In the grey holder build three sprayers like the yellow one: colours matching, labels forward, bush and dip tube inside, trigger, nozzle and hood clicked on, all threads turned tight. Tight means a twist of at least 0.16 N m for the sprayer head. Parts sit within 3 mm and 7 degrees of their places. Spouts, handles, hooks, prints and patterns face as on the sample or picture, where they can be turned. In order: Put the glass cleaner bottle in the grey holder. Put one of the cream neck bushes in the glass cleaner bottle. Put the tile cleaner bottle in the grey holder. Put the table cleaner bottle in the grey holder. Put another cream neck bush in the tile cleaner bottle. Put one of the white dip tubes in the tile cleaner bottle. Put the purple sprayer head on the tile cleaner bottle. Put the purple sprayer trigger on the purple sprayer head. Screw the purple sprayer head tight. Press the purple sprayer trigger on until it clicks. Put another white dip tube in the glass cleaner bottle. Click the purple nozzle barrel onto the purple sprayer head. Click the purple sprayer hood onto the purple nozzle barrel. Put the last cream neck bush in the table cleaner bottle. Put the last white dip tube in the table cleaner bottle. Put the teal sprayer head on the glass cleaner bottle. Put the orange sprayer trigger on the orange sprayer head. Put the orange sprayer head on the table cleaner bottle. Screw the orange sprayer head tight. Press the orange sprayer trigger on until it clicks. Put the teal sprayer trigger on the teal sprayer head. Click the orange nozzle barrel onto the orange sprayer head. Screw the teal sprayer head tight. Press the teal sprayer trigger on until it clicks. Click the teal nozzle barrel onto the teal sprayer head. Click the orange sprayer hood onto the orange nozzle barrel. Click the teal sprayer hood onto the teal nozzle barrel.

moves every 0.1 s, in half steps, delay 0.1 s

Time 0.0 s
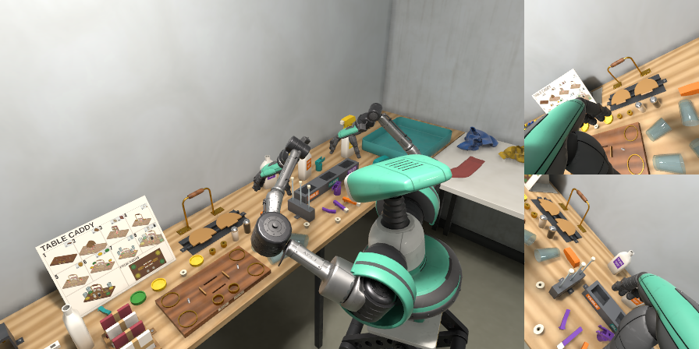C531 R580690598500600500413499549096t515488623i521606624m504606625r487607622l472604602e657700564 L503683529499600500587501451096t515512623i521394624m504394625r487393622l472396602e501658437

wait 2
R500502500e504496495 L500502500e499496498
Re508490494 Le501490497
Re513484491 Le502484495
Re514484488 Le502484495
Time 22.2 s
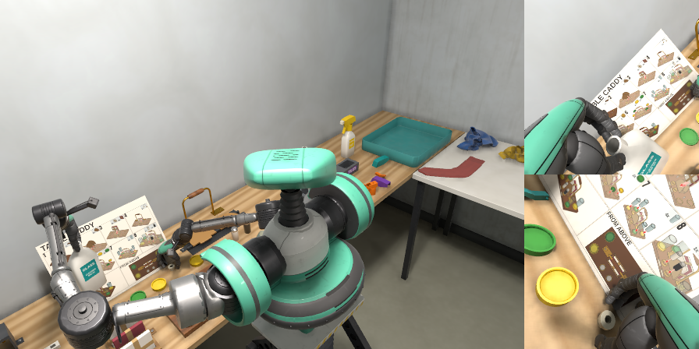C531 R394765523500600501404500530041t515518624i524575625m506574625r490540566l479539559e499696507 L351679463499600500551500414019t515473624i524440626m506439625r490457556l478458551e406655374

Rt500504500i500495500m500495500
Rt500504500i500495500m500495500
Rt500504500i500495500m500496500
Rt500504500i500495500m500495500e498492505
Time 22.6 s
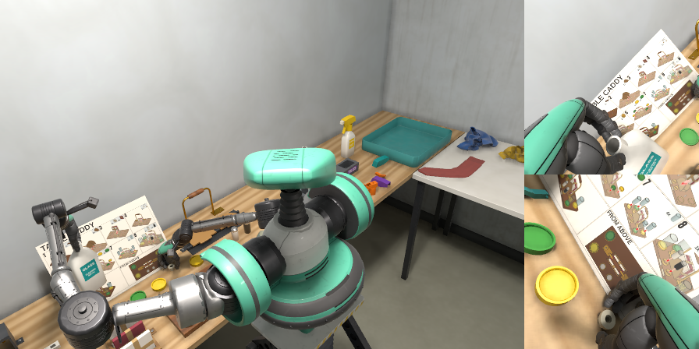C531 R394765523500600501404500530031t515522624i523568625m506568625r490540566l479539559e499696507 L351679463499600500551500414019t515473624i524440626m506439625r490457556l478458551e406655374

Rt500504500i500495500m500495500
Rt500504500i500495500
Rt500504500i500495500m500495500
Rt500499500m500500501
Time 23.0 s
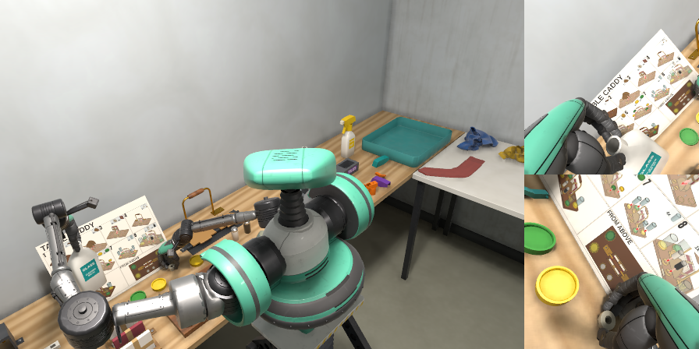C531 R394765523500600501404500530022t515526625i524563626m506563625r490540566l479539559e498695508 L351679463499600500551500414019t515473624i524440626m506439625r490457556l478458551e406655374

Rt500508498i499496499m500497499r500500499
Rt501517495i499494497m500494497r500500497l500500498
Rt502524493i499491496m499491495
Rt502521494r500500497l501500497
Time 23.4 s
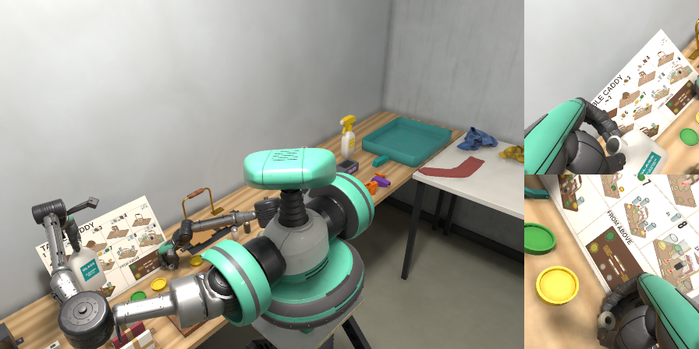C531 R394765523500600501404500530019t515527624i524562625m506562625r490540565l479539558e498695508 L351679463499600500551500414019t515473624i524440626m506439625r490457556l478458551e406655374

R503498501t502521494i498489497m500490496r500500497
Rr500500497l501501497
Rr500500497
hold
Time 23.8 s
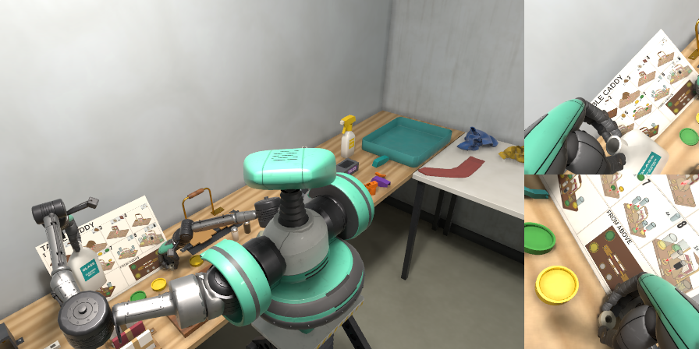C531 R394765523500600501404500530018t515529624i524561626m507563625r490540561l479539555e499695509 L351679463499600500551500414019t515473624i524440626m506439625r490457556l478458551e406655374

Ri498489496r500500497l500500498
R500496500
R500480500e503486514
R500458500500502500500m499490496r500501498l500501499e507474530
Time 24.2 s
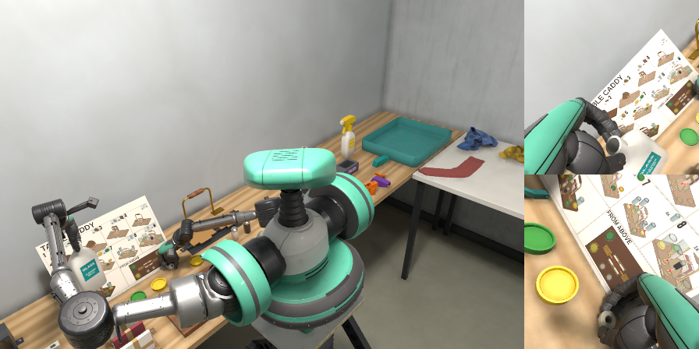C531 R394764523500600501404500530018t515528624i524561625m507562625r491540558l479540553e499694510 L351679463499600500551500414019t515473624i524440626m506439625r490457556l478458551e406655374

R501430502500504500500e512466539
R502412504500508500500e513464541
R503398519500512500500r499501499l500501499
R506400536500514500500
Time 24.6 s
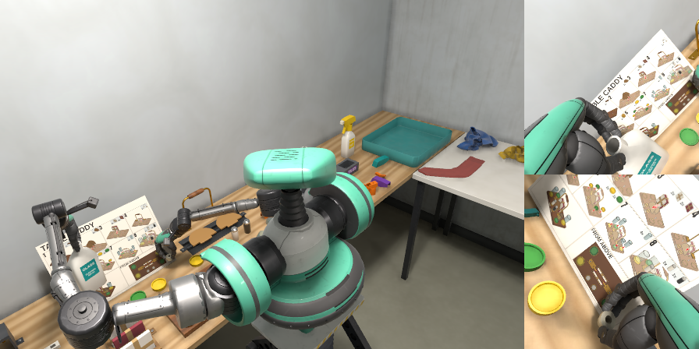C531 R394747524500600502406499535018t515528624i524561625m506562625r490541557l479541552e502686518 L351679463499600500551500414019t515473624i524440626m506439625r490457556l478458551e406655374

R506410554500514500500
R508426557500512500500r500502499
R508446548500510500500
R505464534500508500500
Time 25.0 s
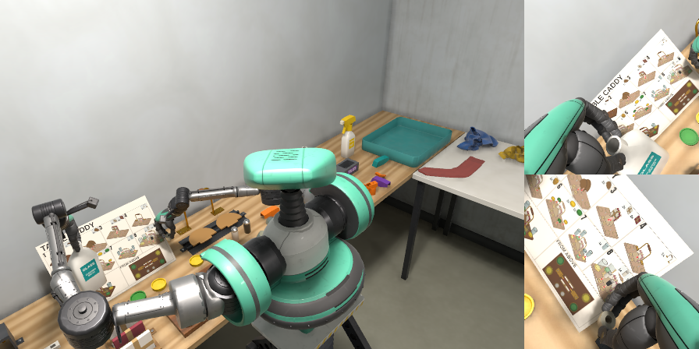C531 R396731535499600502410499543018t515528624i524561625m506562625r490543556l478542551e503680523 L351679463499600500551500414019t515473624i524440626m506439625r490457556l478458551e406655374

R502482517
hold
R500498500
hold
B500499500
